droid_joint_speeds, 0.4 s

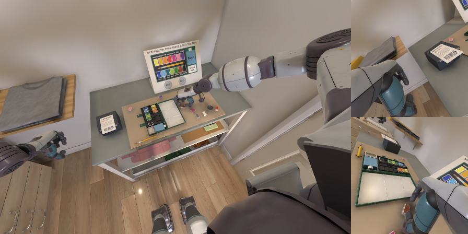R joints 90 55 -122 96 96 -14 -21, 630 -246 28, 3 3 -100, 60 80 4, 17, tips 24 32 133, 26 85 135, 9 55 93. L joints -2 83 -20 124 32 -47 62, 483 441 112, -1 0 -100, -100 -8 1, 17, tips 24 -32 133, 26 -84 135, 8 -54 93. Torso joints 565. Camera 100 -21 733, 53 -17 -83, -31 -95 0

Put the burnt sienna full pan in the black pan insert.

[0.00, 0.00, 0.00, 0.00, 0.00, 0.00, 0.00, 0.85, 0.000, 0.000, 0.000, 0.000, 0.000, 0.000, 0.000, 0.000, 0.000, 0.00, 0.00, 0.00, -0.01, 0.00, 0.00, -0.01, 0.86, 0.000, 0.000, 0.000, 0.000, 0.000, 0.000, 0.000, 0.000, 0.000, 0.000]
